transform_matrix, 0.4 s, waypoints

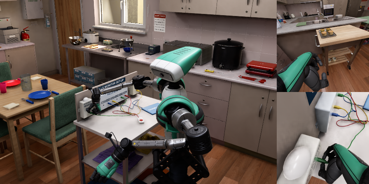R 633 -428 69, 63 11 -77, -53 -66 -52, 6, tips 16 32 106, 18 61 109, 7 45 63, -10 43 56, -22 42 51. L 418 436 165, 44 -26 -86, -50 -86 0, 13, tips 17 -27 107, 17 -67 108, 7 -44 74, -10 -41 66, -21 -39 60. Base. Camera 193 1443 998, 3 -93 -37, -100 -3 1
right matrix: 0.570 -0.533 0.626 0.633 -0.740 -0.664 0.109 -0.428 0.357 -0.525 -0.772 0.069; gripper: 0.006; thumb: 0.016 0.032 0.106; index: 0.018 0.061 0.109; middle: 0.007 0.045 0.063; ring: -0.010 0.043 0.056; little: -0.022 0.042 0.051
left matrix: 0.744 -0.502 0.441 0.418 -0.431 -0.865 -0.257 0.436 0.510 0.001 -0.860 0.165; gripper: 0.013; thumb: 0.017 -0.027 0.107; index: 0.017 -0.067 0.108; middle: 0.007 -0.044 0.074; ring: -0.010 -0.041 0.066; little: -0.021 -0.039 0.060
base: 0.000 0.000 0.000

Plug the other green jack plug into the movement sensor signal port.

right matrix: 0.578 -0.527 0.623 0.616 -0.734 -0.669 0.115 -0.417 0.356 -0.524 -0.774 0.103; gripper: 0.014; thumb: 0.017 0.028 0.107; index: 0.017 0.068 0.108; middle: 0.007 0.044 0.071; ring: -0.010 0.042 0.061; little: -0.022 0.041 0.055
left matrix: 0.748 -0.496 0.440 0.418 -0.425 -0.868 -0.256 0.436 0.509 0.004 -0.861 0.165; index: 0.018 -0.066 0.108; ring: -0.010 -0.041 0.065; little: -0.021 -0.039 0.059
base: 0.000 0.000 0.001
